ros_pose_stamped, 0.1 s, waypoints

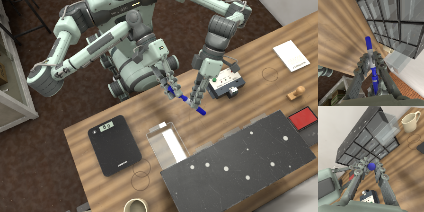R 591 -22 290, 87 8 -49, -37 -54 -75, 20. L 633 36 245, 38 -47 -80, 80 -26 53, 17. Camera 845 -171 927, -34 13 -93, 45 89 -4
right_pose: {position: {x: 0.5912, y: -0.0215, z: 0.2897}, orientation: {x: -0.768, y: 0.394, z: -0.425, w: 0.272}}
right_gripper: {position: 0.0200}
left_pose: {position: {x: 0.6333, y: 0.0358, z: 0.2446}, orientation: {x: 0.794, y: 0.518, z: 0.030, w: 0.316}}
left_gripper: {position: 0.0170}

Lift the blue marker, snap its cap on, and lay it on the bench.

right_pose: {position: {x: 0.5972, y: -0.0169, z: 0.2852}, orientation: {x: -0.768, y: 0.395, z: -0.425, w: 0.272}}
right_gripper: {position: 0.0000}
left_pose: {position: {x: 0.6336, y: 0.0356, z: 0.2440}, orientation: {x: 0.797, y: 0.514, z: 0.031, w: 0.317}}
left_gripper: {position: 0.0000}
